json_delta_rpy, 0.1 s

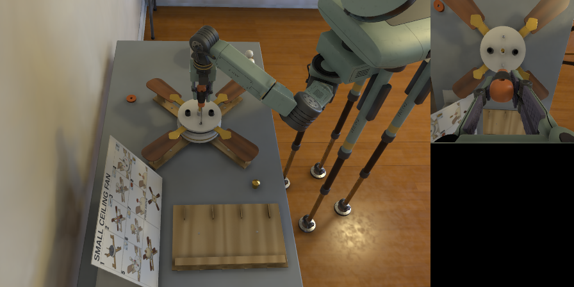R 693 -74 1050, -2 -7 -100, -96 29 0, 31. Base. Camera 1072 824 2042, -27 -54 -79, -92 39 5

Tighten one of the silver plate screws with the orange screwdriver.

{"arm": {"position": {"x": -1.0, "y": -0.9, "z": 0.2}, "rotation": {"roll": 1.1, "pitch": 0.1, "yaw": -0.1}, "grip": 0.24}}
